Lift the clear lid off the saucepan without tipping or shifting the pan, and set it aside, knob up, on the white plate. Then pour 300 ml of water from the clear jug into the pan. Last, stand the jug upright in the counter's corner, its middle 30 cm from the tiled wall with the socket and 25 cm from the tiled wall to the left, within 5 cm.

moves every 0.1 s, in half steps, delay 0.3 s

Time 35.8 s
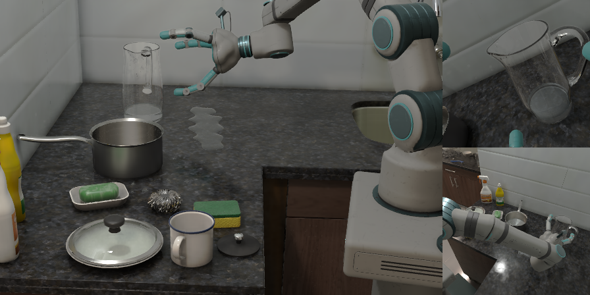C524 R469649738403520511523580556170t500405679i582548679m418547679e575574652

hold
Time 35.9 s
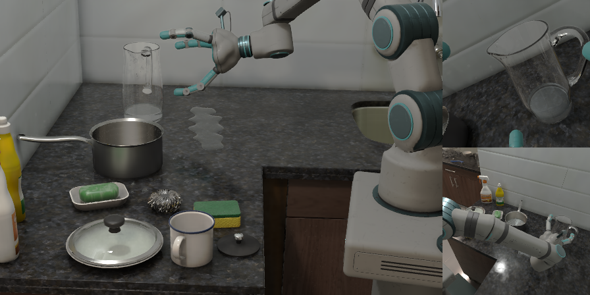C524 R469649738403520511523580556170t500405679i582548679m418547679e575574652

hold
hold
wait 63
done
